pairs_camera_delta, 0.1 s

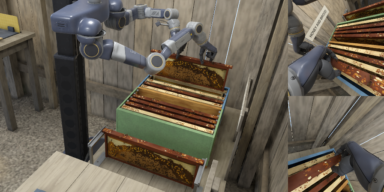R 353 -197 1567, -4 83 56, 95 -13 27, 20, tips 11 23 124, 16 72 125, 7 45 63, -11 43 56, -22 42 51. L 184 -240 1622, -6 85 53, -44 -49 75, 20, tips 12 -22 124, 17 -70 125, 6 -45 63, -10 -43 56, -22 -42 51. Base. Camera 983, 6 -85 -52

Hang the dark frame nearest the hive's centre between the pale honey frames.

R: position x=-2 y=+18 z=+12 rotation rx=-0.1 ry=+1.1 rz=+0.8 grip=-15 thumb thumb_x=+17 thumb_y=+27 thumb_z=-9 index index_x=+2 index_y=-24 index_z=-7 middle middle_x=+0 middle_y=+0 middle_z=+0 ring ring_x=+0 ring_y=+0 ring_z=+0 little little_x=+1 little_y=+0 little_z=+1 | L: position x=-1 y=+19 z=+11 rotation rx=+0.1 ry=-0.9 rz=-0.6 grip=-15 thumb thumb_x=+16 thumb_y=-27 thumb_z=-9 index index_x=+1 index_y=+23 index_z=-7 middle middle_x=+0 middle_y=+0 middle_z=+0 ring ring_x=+0 ring_y=+0 ring_z=+0 little little_x=+0 little_y=+0 little_z=+0 | base forward=+0 left=+0 turn_left=+0.0
